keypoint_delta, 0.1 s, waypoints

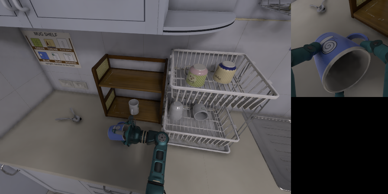R -137 635 428, -71 49 51, 69 64 33, 82, tips 0 -45 152, 43 25 152, -47 27 152. Base. Head -1 41. Camera 725, 0 66 75, 100 0 0

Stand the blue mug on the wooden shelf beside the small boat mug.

R482504499508527482483428542t500528492i463483488m541476487 B500500500 E502500
